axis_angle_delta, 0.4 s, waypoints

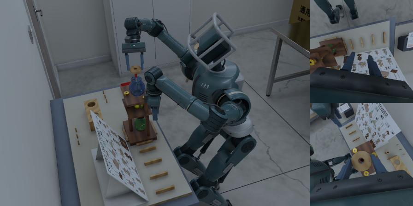R 440 -64 438, 13 47 -87, 96 -27 0, 56. L 421 190 332, 0 0 -100, 41 91 0, 38. Base. Camera 717 1250 1252, -21 -76 -61, -95 30 -5

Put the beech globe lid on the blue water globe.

right position: 0.1 0.2 -0.9; rotation: 0.43 -0.89 0.15 0.1; gripper: 5.4
base: 0.0 0.0 0.0
